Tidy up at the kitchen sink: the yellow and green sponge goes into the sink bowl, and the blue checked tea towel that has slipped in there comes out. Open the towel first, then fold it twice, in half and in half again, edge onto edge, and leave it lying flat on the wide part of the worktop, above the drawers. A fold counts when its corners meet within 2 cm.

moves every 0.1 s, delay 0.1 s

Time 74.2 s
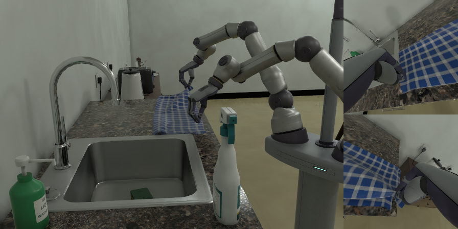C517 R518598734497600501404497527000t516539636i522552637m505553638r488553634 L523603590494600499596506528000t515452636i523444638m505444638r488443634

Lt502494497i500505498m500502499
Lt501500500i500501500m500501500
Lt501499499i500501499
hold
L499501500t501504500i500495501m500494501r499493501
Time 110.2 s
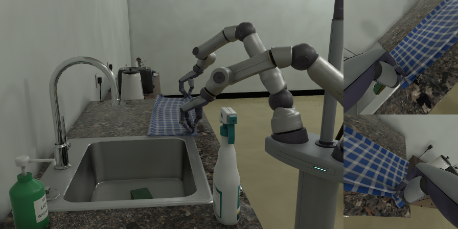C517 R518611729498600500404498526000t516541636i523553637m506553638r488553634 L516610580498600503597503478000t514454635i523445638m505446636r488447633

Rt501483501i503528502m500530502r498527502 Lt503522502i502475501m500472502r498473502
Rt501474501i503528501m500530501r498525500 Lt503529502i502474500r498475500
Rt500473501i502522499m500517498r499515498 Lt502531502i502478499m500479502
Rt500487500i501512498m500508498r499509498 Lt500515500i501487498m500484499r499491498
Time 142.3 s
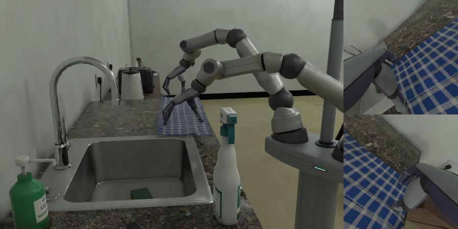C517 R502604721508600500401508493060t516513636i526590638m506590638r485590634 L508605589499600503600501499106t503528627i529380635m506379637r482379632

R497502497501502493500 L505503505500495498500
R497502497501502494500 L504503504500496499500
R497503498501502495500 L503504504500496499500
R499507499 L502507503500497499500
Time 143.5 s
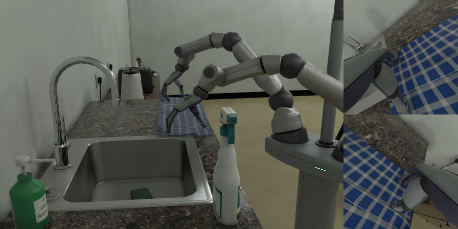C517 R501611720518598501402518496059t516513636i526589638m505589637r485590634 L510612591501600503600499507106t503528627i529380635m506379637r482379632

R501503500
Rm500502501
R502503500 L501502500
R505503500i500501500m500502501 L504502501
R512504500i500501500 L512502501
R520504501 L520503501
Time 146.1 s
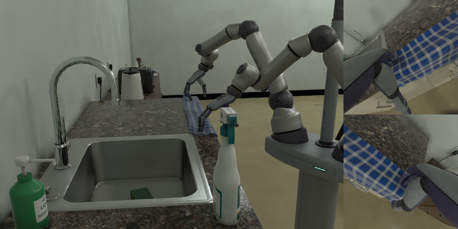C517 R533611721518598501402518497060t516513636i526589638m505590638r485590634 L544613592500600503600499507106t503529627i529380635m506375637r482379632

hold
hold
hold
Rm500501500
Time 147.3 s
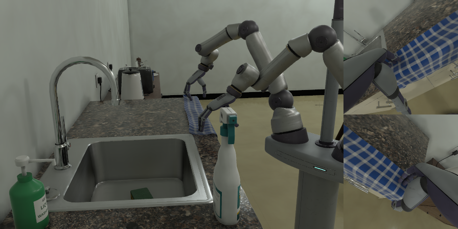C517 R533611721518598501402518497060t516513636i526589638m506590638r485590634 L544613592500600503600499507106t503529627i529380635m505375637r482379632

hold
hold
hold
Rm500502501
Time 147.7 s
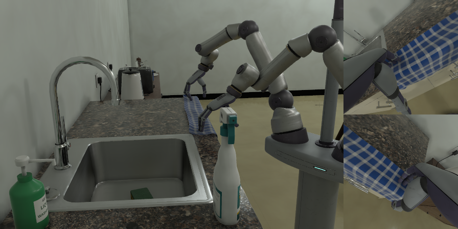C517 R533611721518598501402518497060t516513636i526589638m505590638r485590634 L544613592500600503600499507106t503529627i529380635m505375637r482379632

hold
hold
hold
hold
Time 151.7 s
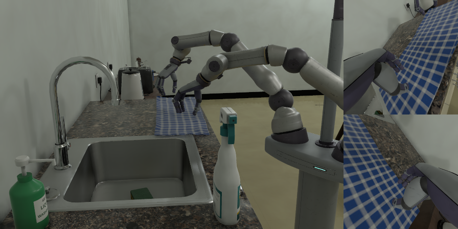C517 R492599706502600506415505447049t517519637i525584638m505584638r485584634 L515599610487599501582511443044t517478636i525418638m505417637r485415634

R497500480500485503500 L507500522497516509500
R498500480500484504500 L508500523497516509500
R498500480500485504500 L508500521497515509500i500498500
R498500480500485504500 L508501522497515509500
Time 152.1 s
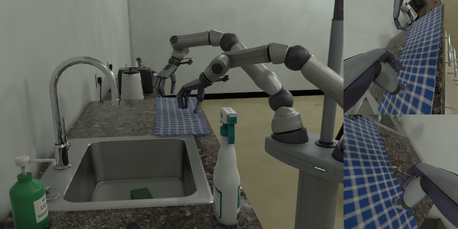C517 R491599697495600507429501429049t517519637i525584638m506584638r485584634 L518599619475597500564517425048t517481637i525417638m505416638r485415634

R497500479500485504500 L507501523497516509500
R497501480500485504500 L507501523496516509500
R497501479500484504500 L507501522496516509500
R497502477500484504500 L507503524497515509500
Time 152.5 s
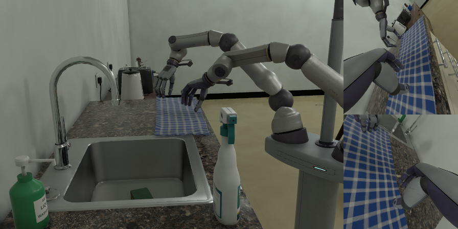C517 R489599688488599505447498415049t517519637i525584638m506584638r485584634 L521599629461592502542520412049t517481637i525416638m506416638r485415634

R498504475500484504500 L506505525497514510500
R499506473500484505500 L505506527496513510500
R499507470500483506500 L505508529495512511500
R499507469499483506500 L505509530495512511500
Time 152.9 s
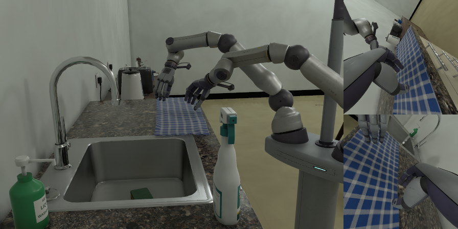C517 R488601678481598502467496406049t517519637i525584638m506584638r485584634 L523600639451587506523520405049t517481637i525416638m505416638r485415634

R498508469499483505500 L505509529496512511500
R498508471500483505500 L505508527496511510500
R499507474500485505500 L504507525496510510500
R499505480499489504500 L503506520497508507500
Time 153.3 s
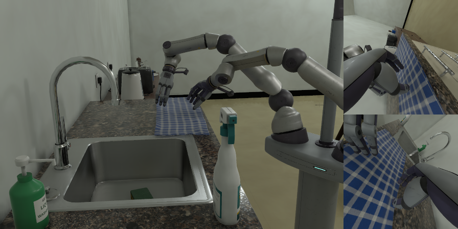C517 R487604665473596496493494400049t517519637i525584638m505584638r485584634 L524603652438578510503515401049t517481637i525416638m505416638r485415634

R499503487499493502500 L502504512499506504500
R500501494500496501500 L501501505500503502500
R500501498
hold
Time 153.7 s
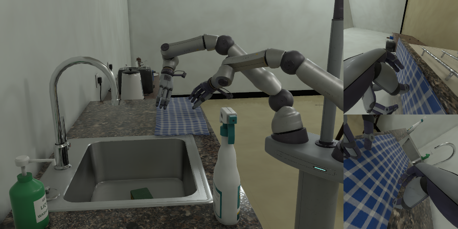C517 R486605658469595492506494400049t517519637i525584638m505584638r485584634 L525605658433573513493512401049t517481637i525416638m506416638r485415634

hold
R500504500 L500504500499499500500
R500508499 L500508500
R500512498 L500513500498499500500
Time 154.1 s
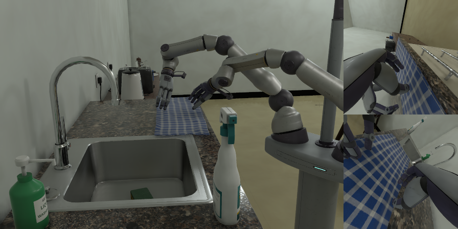C517 R486607658469595492506494400049t517519637i525584638m505584638r485584634 L525607658433574512494511401049t517481637i525416638m505416638r485415634

R500514498 L500514500498498500500
R500513499 L501513501
R501511500 L500511500
R500508500 L500509499
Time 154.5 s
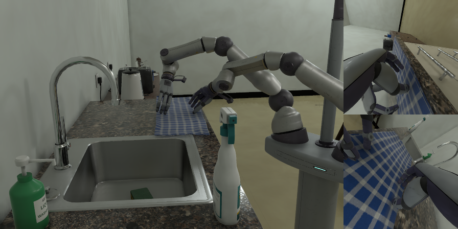C517 R486612658469595492506494400049t516519637i525584638m506584638r485584634 L525612658433574510496509401049t516481637i525416638m506416638r485415634

R500506500 L500506500
L500506500t501500500
R499506500
Rt502499500
Lt502500500
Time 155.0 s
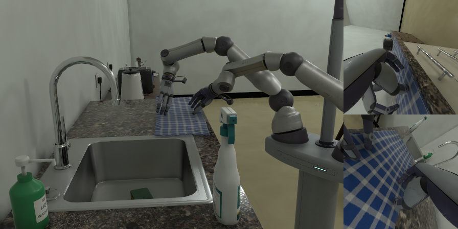C517 R486613658469595494505495400048t515520636i525584638m505584638r485584634 L525612658433573510496510401049t515481637i525416638m506416638r485415634

R499506499t502502500i500498500m500497500r500497500 Lt502497500i500503500m500504500r500503500
R499506499500500500500t501504500i500495500m500495500r500495500 L500507500t501495500i500505500m500506500r500505500
R500507499502501500500m500495500r500495500 Lm500506500r500505500
Ri500496500m500495500r500495500 Lt501495500i499505500m500506500r500505500
Rt501503500i500496500m500495500r500495500 Lt501495500i499506500m500506500r500505500
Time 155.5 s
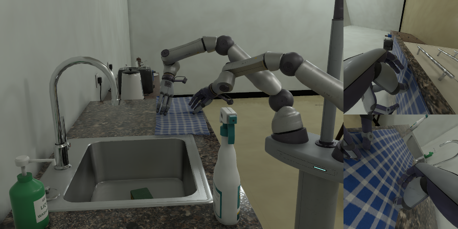C517 R486613657468595495504497400040t515522636i525580638m505578638r486579634 L525612658433573510496510401041t515477637i525417638m505423638r486421634

Rt501503500m500495500r500495500 Lt501495500m500506500r500505500
Rt501504500i500496500m500495500r500495500 Lt501495500i499507500m500506500r500505500
Ri500496500m500495500r500495500 Lt501495500m500506500r500505500
Rt501504500i500495500m500495500r500495500 Lt501495499i499509499m500506499r500505500
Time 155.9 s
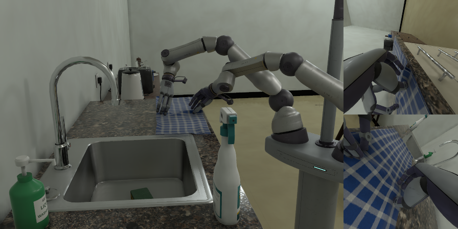C517 R486613657469595495504496400036t515524636i525580638m505573638r486573634 L525612658433573511496510401033t516473637i525418639m506430638r486427634

Rt501504500m500495500r500495500 Lt500495500i499510499m500506500r500505500
R499507501t501504500i499495500m500495500r500495500 Lt500495500m500506500r500505500
Rt501504500i499494500m500495500r500495500 Li499509499m500505500r500505500
Rt501504500m500495500r500495500 Lt500495500i499509499m500506500r500505500
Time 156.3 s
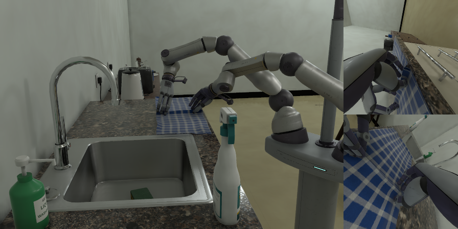C517 R487613657469595494504496400028t515528637i525579638m506566638r487567634 L525612658433573511496511401021t516467637i525422639m506437638r487433634

Rt501504500i499493499m500495500r500495500 Lt500495500i499509499m500506500r500505500
Rt501505500i499492499m500495500r500495500 Lt500495500i499509499m500505500r500505500
Rt501505500m500495500r500495500 Lt500495500i499509499m500506500r500505500
Rt501505500m500495500r500495500 Lt500495500i499509499r500505500
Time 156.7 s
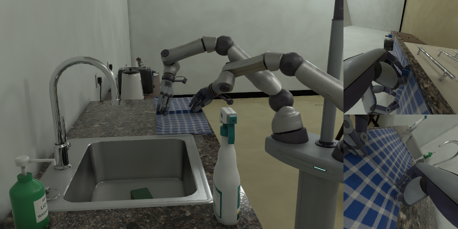C517 R487613657469595494504495400020t516532637i525578639m505560638r487560634 L525612658433573511496511401011t516462637i525425639m505444638r487439634

R499507502t501505500m500495500r500495500 Lt500494500i499510499r500505500
Rt500505500i499493499m500495500r500495500 Lt500493499i499510499r500506500
Rt500505500i499493499m500495500 Lt500493499i499510499
Rt500505500 Li499511498
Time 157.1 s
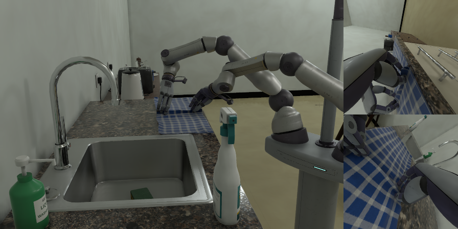C517 R486613657469595494504495400011t516537637i525575638m505554638r488554634 L525612658433573511496511401005t516459638i524430640m506446639r488447634

Rt501506500i499493500r500499500 Lt500497499i499512498
Rt501507499 Li499512498
Rt501506499i499493499 Li499512498
Rt501502499i499491499 Li499512498
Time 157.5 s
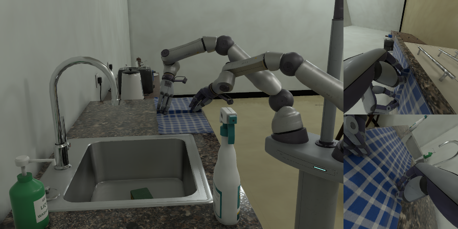C517 R487612657469595494504495400008t516539638i524573639m506554639r488553634 L525612658432573511496511401003t516459638i524434640m505445639r488448634

Ri499491499
Ri499491499 Lt502481494i499515494m500507496
Ri499490499 Lt504467486i498522490m500511493
Ri499489499 Lt506458479i498527487m500514492
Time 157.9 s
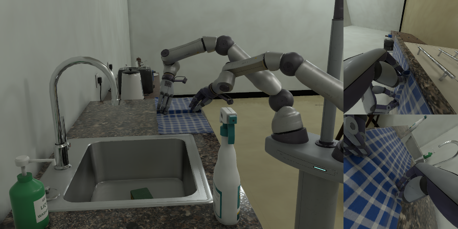C517 R487612657469595494504495400007t516539637i524571640m506554639r488553634 L525612658432573511496510401000t515459638i523439639m505445639r488448634

Ri499488498
Ri499486498
Ri499486498
Ri499486497
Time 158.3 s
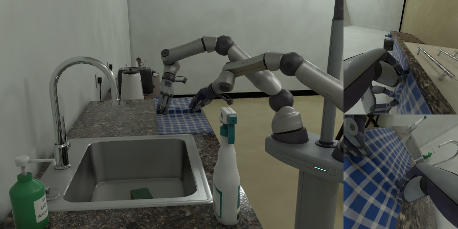C517 R487612657469595494504495400005t517539637i524566641m505554639r488553634 L525612658432573510496510401000t515458637i523441638m505445639r488448634

Rt501509498i499488496m500496498
Rt502524492i499483493m500492495
Rt504536484i498477489m500488493
Rt505539481i498474488m500486492
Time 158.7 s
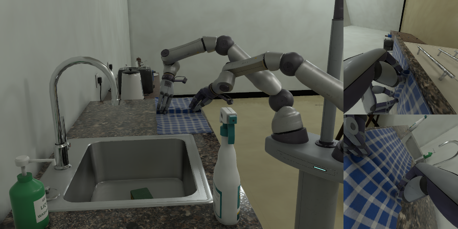C517 R486612657469595494504496400000t517540637i523559639m506555639r488553634 L525612658432573510496510401000t515458637i523441638m505445639r488448634

hold
Rm500485491
hold
R499507502
R499505502 L500506499
R499503502 L500504499
R499499501 L500501499
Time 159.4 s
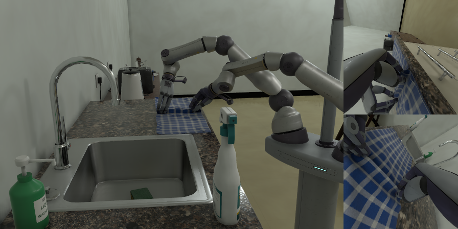C517 R486612657469595495504496400000t517541637i523558639m506556640r488553634 L525612658432573510496510401000t515458637i523441638m506445639r488448634

R499495500 L500496499
R500490498 L500492499
R500485496t503531486i498480491m500487493 L500486497t506464482i498521490m500514492
R500480495t502524491i499484494m500489495 L500481495t504471488i499517493m500511494
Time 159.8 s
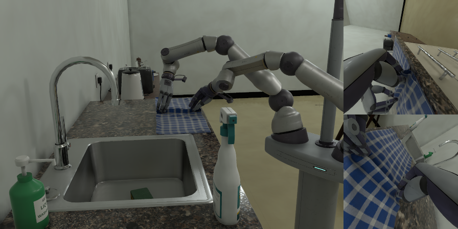C517 R486610657469595495504497400000t517541637i523558639m506556640r488553634 L525610657433574510496509401000t515457637i523442638m506445639r488448634

R500476492t501519493i499487495m500491495 L500475492t503478492i499513495m500509495
R500472488 L500472488t503480493i499512496m500509496
R500469484499499499500 L500469484i499512495
R501468483 L501468482
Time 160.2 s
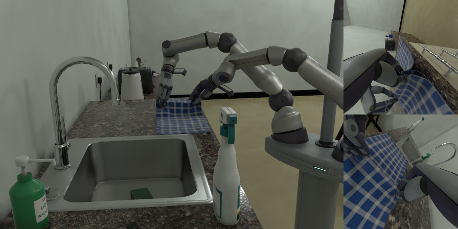C517 R486598653469595495504497400000t517541637i523558639m506556640r488553634 L525599653433574510496509401000t515458638i523442639m505445639r488448634

R501473485499500500500 L501472484t503479492
R500480489 L500480489
R500489494 L500490494
hold
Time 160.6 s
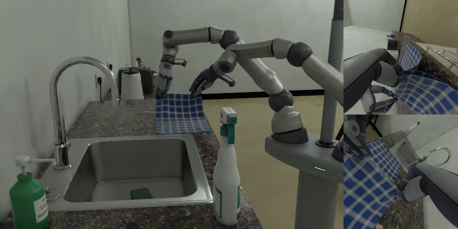C517 R487589647469595494505496400000t517541637i523558639m506556640r488553634 L525589648433574510496509401000t515458638i523442638m506445640r488448634

L500499500
hold
hold
hold
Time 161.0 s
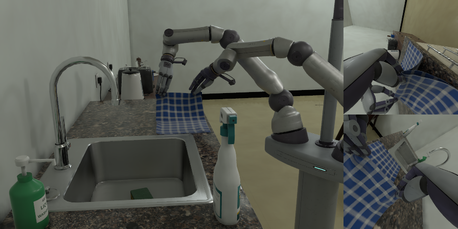C517 R487588647469595494505495400000t517541637i523558639m506556640r488553634 L525588647433574510496509401000t515458638i523442638m506445640r488448634

R500496496 L501497497
R500491492499499501500 L501492492
R501484485499499502500 L501484484500500501500
R501478479499500502500 L501478479
R502471472499500502500 L501471472500500501500
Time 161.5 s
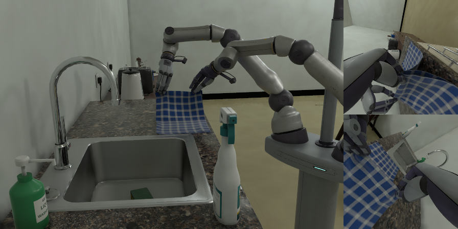C517 R487584643468595493506494400000t517541637i523558639m505556640r488553634 L525584644433573510496509400000t515458638i523442638m505445640r488448634

R502468469499500503500 L501468469500500501500
R502466466499499504500 L502465466500500502500
R502466468499499504500 L501465467
R502465467499500503500 L501465467500500502500
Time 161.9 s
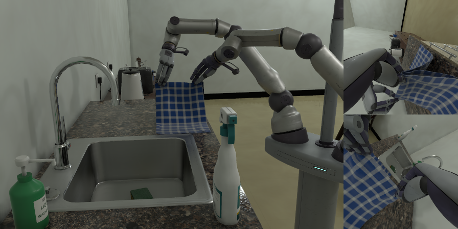C517 R487571630464593492506494400000t517541637i523558639m506556640r488553634 L526571630431572510495509401000t515458638i523442638m506445639r488448634

R502466467499500503500 L501466467500500502500
R502467466498499504500 L502466466500500502500
R502467466498499505500 L502467465500500503500
R502467466498499506500 L502467466500500504500
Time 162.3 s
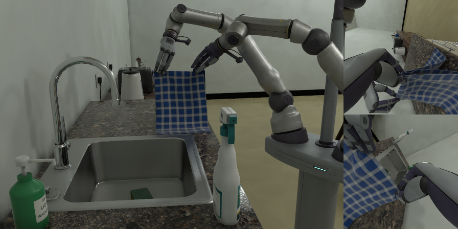C517 R488554614459590490507492401000t517541637i523558639m505556640r488553634 L527554614429569510495509401000t515458638i523442638m506445639r488448634

R502468465498499507500 L501468466500500505500
R502471466498499506500 L501470466499500505500
R503474465498499506500 L502473465499500504500
R502479467498500505500 L502479466500500503500
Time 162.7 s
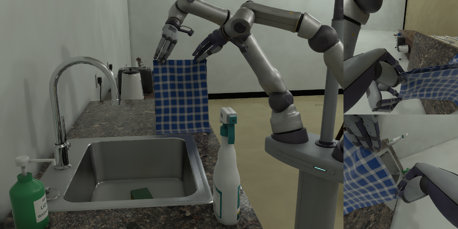C517 R488541600452587487509491401000t517541637i523558639m506556640r488553634 L527541601424564510494508400000t515458638i523442638m505445639r488448634

R502484466499500504500 L501485466500500503500
R500491467499499504500 L500491468500500502500
R501494468499499503500 L501494468500500502500
R501496472499500502500 L501496472
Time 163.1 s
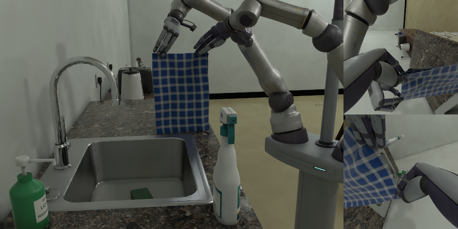C517 R489534586446583486511490401000t517541637i523558639m506556640r488553634 L527534586422561509494507400000t515458638i523442638m506445639r488448634

R501497477499500502500 L500498476500500501500
R501498484499499502500 L500498483
R500500489 L500498490
L500499496
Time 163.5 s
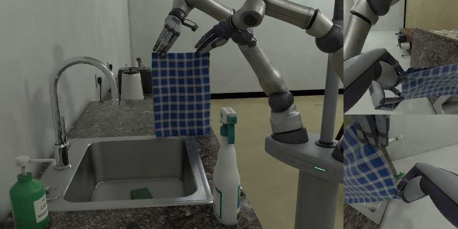C517 R489533575444581484512489401000t517541637i523558639m505556640r488553634 L528533575420560510493508400000t515458638i523442638m505445639r488448634

R500499498
R500499500
hold
hold
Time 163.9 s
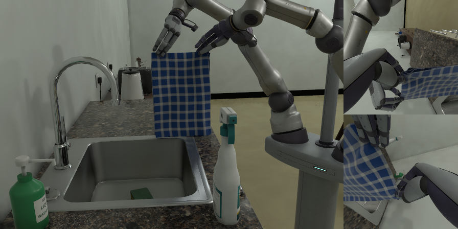C517 R489533574444581484512489401000t517541637i523558639m506556640r488553634 L528533574421560510494507400000t515458638i523442638m505445639r488448634

L500500500
hold
hold
hold
